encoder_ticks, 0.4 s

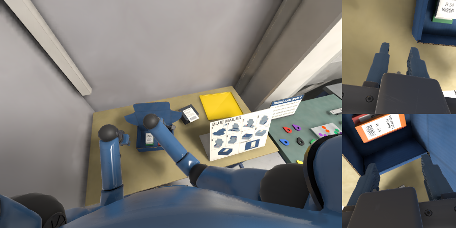R joints -38 14 94 -20 -103 -51, 482 3 1020, 26 -23 -94, 96 -8 28, 65. L joints 2 -7 124 1 -106 -8, 411 227 1036, 18 -2 -98, -10 -100 0, 30. Torso joints 845. Base. Head -6 56. Camera 100 -4 1759, 56 -6 -83, -11 -99 0
1617,2206,3120,1815,872,1466,65,2076,1964,3463,2064,837,1962,30,845,0,0,2048,1979,2685

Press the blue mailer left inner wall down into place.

1619,2204,3123,1816,872,1464,65,2072,1964,3464,2062,837,1966,30,845,2,38,1986,1981,2685
